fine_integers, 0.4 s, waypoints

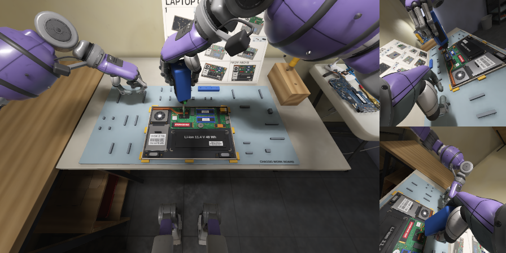R 459 22 187, 13 -2 -99, 21 98 1, 39, tips 12 19 124, 22 74 126, 3 71 125, -12 68 121. L 518 200 80, 0 0 -100, -17 99 0, 4, tips 17 -33 107, 18 -61 108, 7 -43 74, -10 -40 66. Base. Head 0 60. Camera 182 0 422, 50 0 -87, 0 -100 0
45908,2179,18664,3188,29920,-96,3910,1179,1852,12449,2214,7379,12598,338,7146,12532,-1205,6789,12142,51763,19975,7951,2682,-31292,-5,390,1724,-3334,10662,1825,-6100,10834,658,-4347,7388,-998,-4001,6554,0,0,0,-7,10475

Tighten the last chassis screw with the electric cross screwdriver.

45834,2182,19137,1326,30082,48,2395,1940,3023,12309,2040,6535,12439,381,6937,12455,-1150,6779,12153,51755,19983,7955,2682,-31293,-5,404,1717,-3342,10661,1823,-6094,10827,657,-4353,7404,-1000,-4000,6564,-12,2,1,-21,10467
